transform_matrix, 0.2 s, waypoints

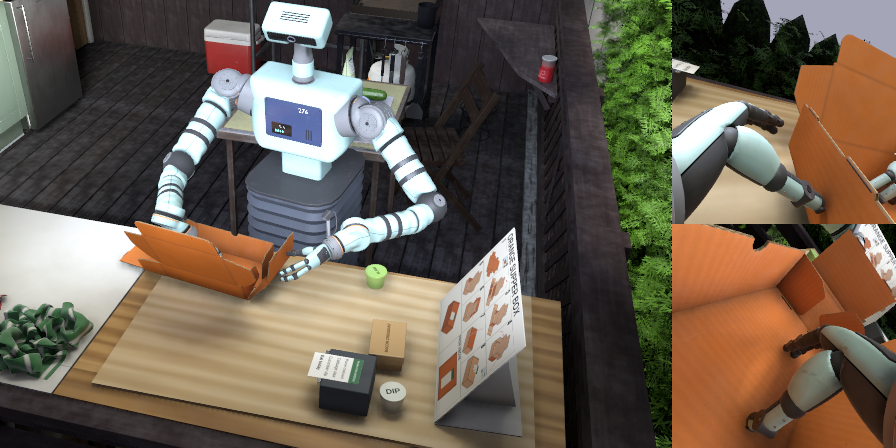R 536 -35 22, 1 3 -100, -17 98 3, 81, tips 14 -8 102, 18 88 105, 3 89 105. L 522 188 110, 26 -89 -37, -97 -25 -6, 81, tips 14 11 103, 18 -89 104, 3 -90 105. Base. Camera 1875 839 1263, -77 -30 -56, -38 92 4
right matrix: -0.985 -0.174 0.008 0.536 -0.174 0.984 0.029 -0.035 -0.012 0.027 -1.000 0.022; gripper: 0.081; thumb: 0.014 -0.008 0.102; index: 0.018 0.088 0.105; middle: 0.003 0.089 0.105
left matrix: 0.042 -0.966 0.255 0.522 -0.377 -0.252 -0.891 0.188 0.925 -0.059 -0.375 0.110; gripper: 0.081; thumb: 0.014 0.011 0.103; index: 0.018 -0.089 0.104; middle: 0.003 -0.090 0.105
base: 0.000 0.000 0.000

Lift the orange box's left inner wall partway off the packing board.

right matrix: -0.985 -0.170 0.006 0.537 -0.170 0.986 0.002 -0.040 -0.006 0.001 -1.000 0.012; gripper: 0.069; thumb: 0.016 -0.007 0.103; index: 0.018 0.089 0.104; middle: 0.003 0.076 0.107
left matrix: 0.039 -0.969 0.243 0.518 -0.376 -0.240 -0.895 0.164 0.926 -0.057 -0.374 0.120; thumb: 0.014 0.012 0.103; index: 0.017 -0.089 0.104
base: 0.000 0.000 -0.001
